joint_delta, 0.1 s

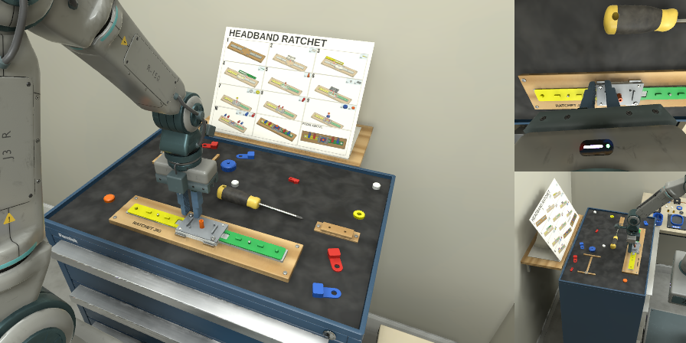R joints 6 12 7 128 -2 39 -3, 431 5 37, 1 0 -100, 10 -99 0, 17. Torso joints 551. Base. Camera -39 -368 538, 74 35 -57, 43 -90 0

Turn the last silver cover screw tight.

R539500548502479500230505 B500500500
